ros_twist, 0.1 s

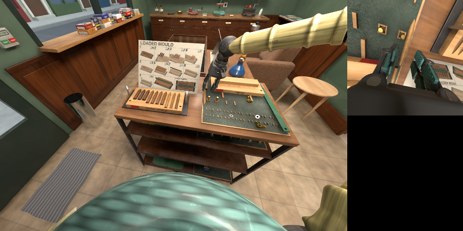R 756 -124 79, 1 17 -98, 6 98 17, 42. Camera 128 9 493, 66 9 -74, 13 -99 0

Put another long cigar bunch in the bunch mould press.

twist: {linear: {x: 0.011, y: 0.005, z: -0.032}, angular: {x: 0.00, y: 0.00, z: 0.00}}
gripper: {position: 0.042}
